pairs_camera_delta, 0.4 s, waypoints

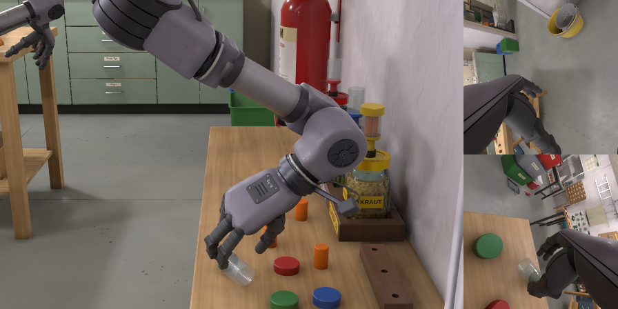R 15 146 970, -23 70 68, -86 17 -47, 53, tips 15 13 124, 24 81 125, 5 81 125, -11 40 66, -27 38 59. L -558 -258 1751, -68 69 27, -46 -10 -88, 96, tips 15 12 123, 26 -105 124, 5 -106 125, -16 -106 122, -40 -102 103. Base. Camera 507, 0 -95 -33

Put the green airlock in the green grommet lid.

R: position x=-7 y=+21 z=+21 grip=-14 thumb thumb_x=+0 thumb_y=+8 thumb_z=+0 index index_x=-1 index_y=-8 index_z=+0 middle middle_x=+0 middle_y=-9 middle_z=+0 ring ring_x=+0 ring_y=+1 ring_z=-1 little little_x=+0 little_y=+0 little_z=-1 | L: position x=+0 y=+0 z=+0 | base forward=+0 left=+0 turn_left=+0.0
